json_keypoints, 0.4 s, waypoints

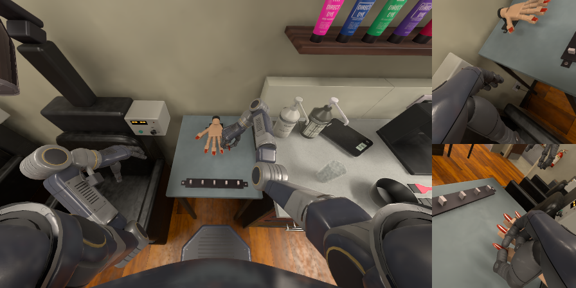R 511 -60 63, -13 13 -98, -34 93 16, 0, tips 20 36 106, 18 56 109, 7 45 63, -10 43 56, -22 41 51. L 359 329 152, 0 0 -100, -86 52 0, 96, tips 15 12 123, 21 -106 124, 4 -106 125, -12 -107 122, -28 -104 102. Base. Head 0 54. Camera 106 1 663, 58 0 -81, 0 -100 0
{"right": {"points": [526.4, -74.9, 181.4, 514.0, -69.0, 61.8, 507.1, -50.5, 65.1], "thumb": [19.8, 35.8, 105.8], "index": [18.5, 56.0, 108.8], "middle": [6.6, 44.7, 62.7], "ring": [-10.0, 42.7, 56.2], "little": [-21.6, 41.3, 51.0]}, "left": {"points": [359.0, 329.2, 271.9, 309.0, 359.1, 152.0, 408.3, 299.1, 151.8], "thumb": [15.1, 12.0, 123.1], "index": [21.1, -105.7, 124.2], "middle": [4.0, -106.2, 125.3], "ring": [-12.5, -106.9, 121.5], "little": [-28.1, -104.4, 102.2]}, "base": [0.0, 0.0, 0.000], "head": [0.000, 0.948]}

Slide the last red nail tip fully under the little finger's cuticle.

{"right": {"points": [526.0, -74.9, 181.2, 514.5, -71.8, 61.0, 505.6, -47.7, 65.4], "thumb": [19.8, 31.6, 107.5], "index": [18.5, 59.7, 108.8], "middle": [6.6, 44.8, 62.6], "ring": [-10.2, 43.0, 56.0], "little": [-20.9, 40.6, 51.7]}, "left": {"points": [358.9, 329.2, 271.9, 308.9, 359.1, 152.0, 408.2, 299.1, 151.8]}, "base": [0.1, -0.1, 0.000], "head": [0.000, 0.947]}
